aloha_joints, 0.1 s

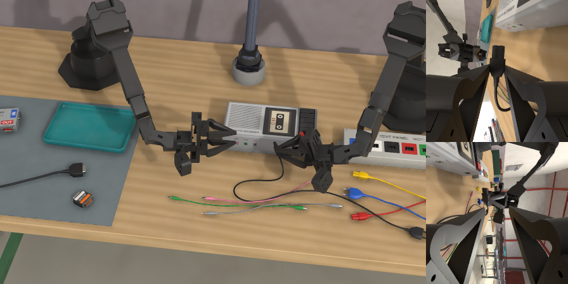R joints 37 42 82 102 68 -35, 413 22 129, -21 98 -5, 2 6 100, 33. L joints 20 24 113 88 66 -32, 403 146 94, -8 -94 -32, -18 33 -93, 19. Camera 1670 236 1368, -70 -14 -70, -20 98 0
[0.352, 0.418, 1.970, 1.533, 1.151, -0.560, 0.29, 0.637, 0.738, 1.439, 1.778, 1.195, -0.604, 0.49]

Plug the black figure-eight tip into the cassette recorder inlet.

[0.365, 0.381, 1.865, 1.229, 1.114, -0.234, 0.22, 0.613, 0.707, 1.473, 1.763, 1.216, -0.604, 0.49]
